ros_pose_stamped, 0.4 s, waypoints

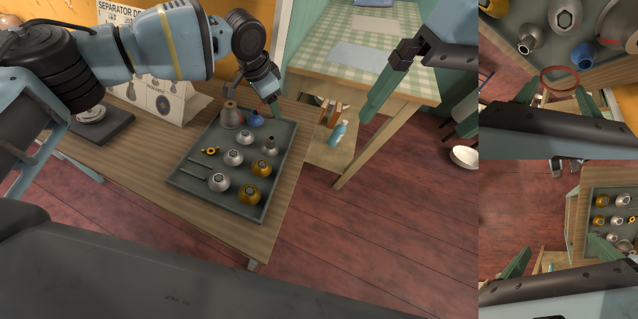R 431 -170 280, 0 0 -100, 0 100 0, 110. L 642 21 110, 24 -35 -90, 84 55 1, 71. Base. Camera 205 15 439, 57 13 -81, 22 -98 0
right_pose: {position: {x: 0.4305, y: -0.1702, z: 0.2796}, orientation: {x: 0.000, y: 1.000, z: 0.001, w: 0.000}}
right_gripper: {position: 0.1100}
left_pose: {position: {x: 0.6422, y: 0.0213, z: 0.1101}, orientation: {x: 0.466, y: 0.857, z: -0.099, w: 0.195}}
left_gripper: {position: 0.0705}
base: {forward: 0.0000, left: 0.0000, turn_left: 0.000}

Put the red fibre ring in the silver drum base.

right_pose: {position: {x: 0.4306, y: -0.1695, z: 0.2800}, orientation: {x: 0.000, y: 1.000, z: 0.000, w: 0.000}}
left_pose: {position: {x: 0.6045, y: 0.1679, z: 0.1425}, orientation: {x: 0.373, y: 0.902, z: -0.082, w: 0.203}}
left_gripper: {position: 0.0657}
base: {forward: -0.0001, left: 0.0002, turn_left: 0.000}
